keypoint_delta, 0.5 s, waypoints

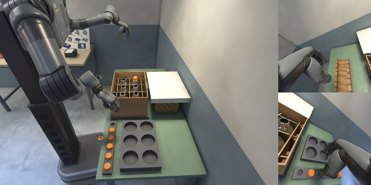R -161 618 647, 0 100 0, 93 0 -36, 57, tips 16 10 123, 27 83 124, 6 84 125, -13 40 67. L -117 379 1253, 1 100 0, -80 1 -61, 44, tips 17 -16 124, 26 -77 124, 6 -77 125, -13 -40 66. Base. Camera 832, 1 61 79, 100 -1 0

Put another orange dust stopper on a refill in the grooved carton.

R484608461500501509502501491t500500500i500500500m500500500r500500499 L500501500497499498504499503t500500500i500500500m500499500r500500500 B500500500
